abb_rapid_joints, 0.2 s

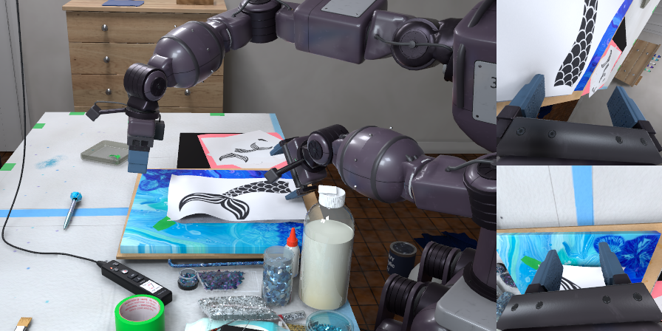R joints 29 95 -25 84 93 -64 41, 589 -646 121, 15 -4 -99, -63 -78 -6, 55. L joints 92 -9 -80 76 -110 37 -96, 357 -418 95, -23 -73 -64, -19 -61 77, 94. Torso joints 159. Camera 1321 270 607, -71 -59 -39, -65 76 3
T_ROB_R: MoveAbsJ [29.3,94.7,-25.3,84.1,93.1,-64.3,40.6], vmax, fine, tool0;
T_ROB_R: g_MoveTo 55.3;
T_ROB_L: MoveAbsJ [91.7,-8.9,-80.5,76.1,-109.9,36.8,-95.9], vmax, fine, tool0;
T_ROB_L: g_MoveTo 93.6;
Set_torso [158.8];

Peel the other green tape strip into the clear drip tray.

T_ROB_R: MoveAbsJ [39.5,88.7,-28.0,84.9,87.7,-75.0,41.5], vmax, fine, tool0;
T_ROB_L: MoveAbsJ [91.5,-9.0,-80.5,75.9,-109.9,36.6,-96.1], vmax, fine, tool0;
T_ROB_L: g_MoveTo 94.0;
